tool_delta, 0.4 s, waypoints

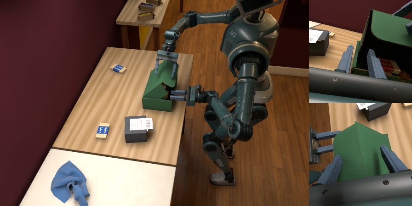R 32 948 1201, -19 76 -62, -98 -10 18, 80. L 75 1022 1113, -99 2 15, 15 0 99, 30. Base. Camera 1147, -2 70 72, 100 2 0

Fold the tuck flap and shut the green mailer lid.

R499501501499499500499 L528413490501497500500 B500500500
